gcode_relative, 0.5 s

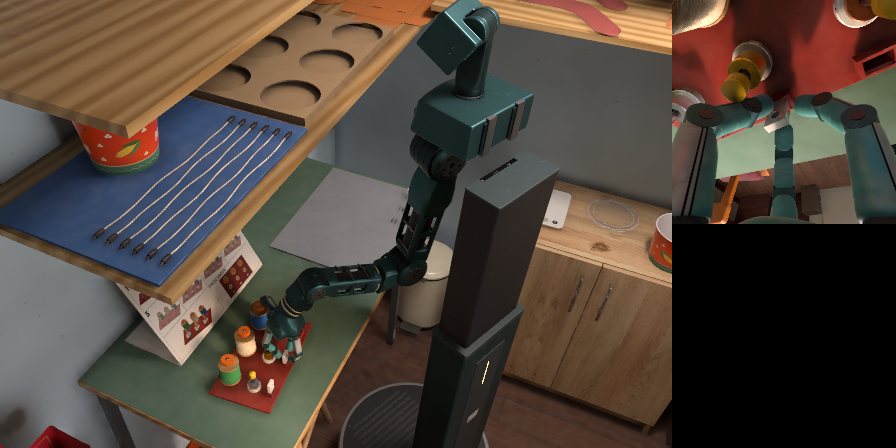R 192 378 928, -5 7 -100, -50 -86 -4, 23, tips 0 -20 152, 17 10 152, -17 10 152. Base. Camera -610 916 2223, 56 -50 -66, -66 -75 1

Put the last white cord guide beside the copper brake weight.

G91 G1 X0.4 Y-0.1 Z62.7 A-1.8 B-1.2 C0.0 S24.2
